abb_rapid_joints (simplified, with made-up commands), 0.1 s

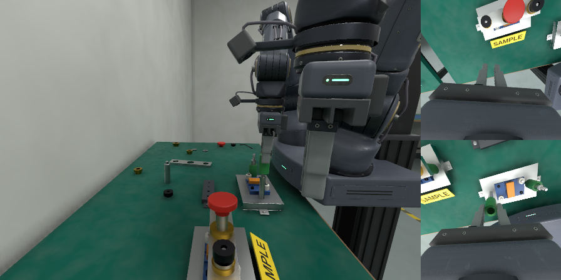R joints -56 52 8 93 -19 55 85, 276 184 148, 0 0 -100, -17 -99 0, 27. L joints 50 3 10 103 -18 61 -54, 302 486 217, 0 0 -100, -35 -94 0, 15. Torso joints 507. Base. Camera 413 696 314, 2 -97 -23, -100 -2 1
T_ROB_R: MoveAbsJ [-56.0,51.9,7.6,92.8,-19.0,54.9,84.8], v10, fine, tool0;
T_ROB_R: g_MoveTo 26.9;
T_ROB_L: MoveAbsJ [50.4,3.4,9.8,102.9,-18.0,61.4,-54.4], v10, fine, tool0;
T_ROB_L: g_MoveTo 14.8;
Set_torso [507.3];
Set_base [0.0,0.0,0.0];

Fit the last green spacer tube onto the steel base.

T_ROB_R: MoveAbsJ [-55.5,52.5,8.0,93.1,-19.7,54.1,85.2], v40, fine, tool0;
T_ROB_R: g_MoveTo 1.2;
Set_base [0.0,0.2,0.0];
